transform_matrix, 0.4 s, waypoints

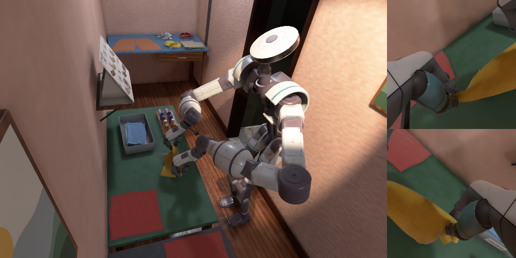R 616 1 120, 1 -13 -99, 100 1 1, 0, tips 20 47 154, 28 66 156, 6 65 154. L 617 215 119, 1 0 -100, -100 9 -1, 0, tips 21 -44 154, 32 -63 155, 6 -64 154. Base. Camera 861 1038 1110, -27 -74 -62, -96 29 7
right matrix: -0.004 1.000 0.009 0.616 0.991 0.005 -0.133 0.001 -0.134 0.009 -0.991 0.120; gripper: 0.000; thumb: 0.020 0.047 0.154; index: 0.028 0.066 0.156; middle: 0.006 0.065 0.154
left matrix: -0.091 -0.996 0.009 0.617 -0.996 0.091 -0.001 0.215 0.000 -0.009 -1.000 0.119; gripper: 0.000; thumb: 0.021 -0.044 0.154; index: 0.032 -0.063 0.155; middle: 0.006 -0.064 0.154
base: 0.000 0.000 0.000

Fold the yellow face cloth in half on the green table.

right matrix: -0.004 1.000 0.008 0.616 0.991 0.005 -0.134 0.001 -0.134 0.008 -0.991 0.121; thumb: 0.025 0.081 0.140; index: 0.029 0.042 0.145; middle: 0.007 0.056 0.150
left matrix: -0.091 -0.996 0.007 0.617 -0.996 0.091 0.000 0.215 -0.001 -0.007 -1.000 0.120; thumb: 0.025 -0.078 0.140; index: 0.028 -0.041 0.146; middle: 0.007 -0.055 0.150
